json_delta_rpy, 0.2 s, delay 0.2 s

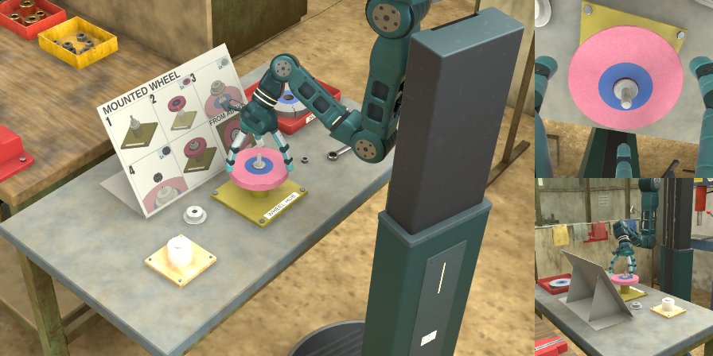R 310 184 134, 0 0 -100, 0 -100 0, 148, tips 0 -84 153, 72 42 153, -72 42 153. Base. Camera -1026 1017 1392, 64 -41 -65, -53 -85 1

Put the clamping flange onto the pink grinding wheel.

{"arm": {"position": {"x": 4.4, "y": 45.6, "z": 4.4}, "grip": 0.82, "thumb": {"thumb_x": 0.0, "thumb_y": 3.7, "thumb_z": -0.8}, "index": {"index_x": -5.0, "index_y": -3.5, "index_z": 0.2}, "middle": {"middle_x": 4.3, "middle_y": -2.6, "middle_z": 0.2}}}
